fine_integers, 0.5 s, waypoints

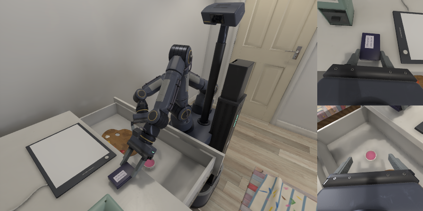R 91 462 150, -61 42 -67, 56 83 0, 110. L -13 667 184, 4 72 -69, 100 -5 0, 59. Camera -344 900 710, 54 -66 -52, -76 -65 3
9091,46237,15044,-6791,-22232,-3080,10976,-1338,66705,18379,-18020,-17089,-7676,5944

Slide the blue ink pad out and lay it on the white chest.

9062,46271,15002,-6762,-22223,-2987,10975,-962,67620,16943,-17483,-17512,-7445,5101
